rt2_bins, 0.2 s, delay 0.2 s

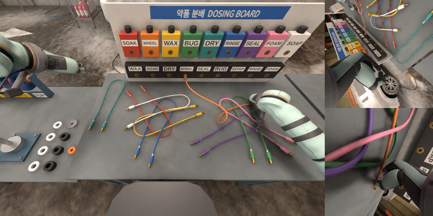R 527 -491 850, 13 -79 -60, 90 35 -27, 5, tips 14 35 103, 14 53 93, 3 54 107. L 498 302 1075, 69 42 -59, -32 91 27, 0, tips 15 -31 90, 15 -47 92, 5 -36 62. Base. Head 0 45. Camera 155 1 1327, 58 0 -81, 0 -100 0

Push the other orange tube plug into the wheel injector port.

0 116 137 166 115 125 154 255 128 128 128 128 128 128 128 128 128 128 128 128 128 128 128 255 128 128 128 128 128 128 128 128 128 128 128 128 128 128
